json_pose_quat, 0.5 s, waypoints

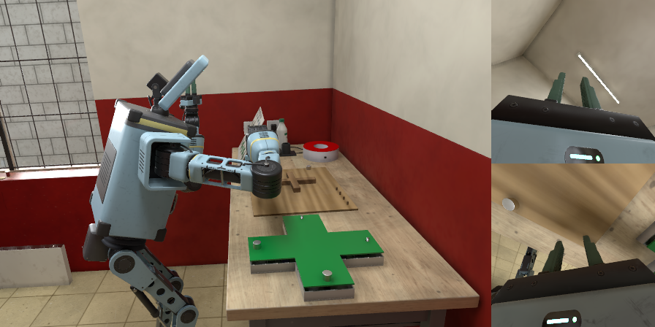R 408 -220 99, 0 -1 -100, 32 -95 1, 38. L 345 345 479, 7 4 100, -87 -49 8, 30. Base. Camera -221 -1382 635, 42 85 -32, 89 -45 -5
{"right": {"position": [0.408, -0.220, 0.099], "rotation": [0.005, 0.986, 0.165, 0.000], "gripper": 0.038}, "left": {"position": [0.345, 0.345, 0.479], "rotation": [0.502, 0.021, 0.035, 0.864], "gripper": 0.030}, "base": [0.000, 0.000, 0.000]}

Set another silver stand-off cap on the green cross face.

{"right": {"position": [0.441, -0.112, 0.089], "rotation": [0.004, 0.886, 0.464, 0.002]}, "left": {"position": [0.346, 0.345, 0.479], "rotation": [0.504, 0.022, 0.036, 0.863]}}
